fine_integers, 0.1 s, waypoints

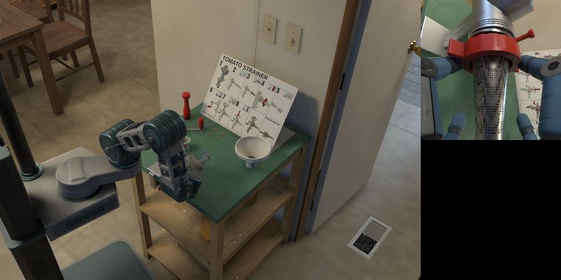R 455 -72 886, 46 78 -43, 89 -38 26, 118, tips 0 -63 157, 63 0 159, 0 74 157, -74 0 158. Base. Camera -181 -1088 2031, 45 61 -66, 81 -59 0
45471,-7179,88611,-18658,-14584,-14013,11810,0,-6295,15690,6254,0,15870,0,7415,15736,-7352,0,15770,0,0,0

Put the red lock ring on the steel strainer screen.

45287,-6433,88623,-18649,-14622,-14042,10288,0,-5813,15687,5315,100,15859,0,7445,15732,-7376,0,15753,58,-1,-1
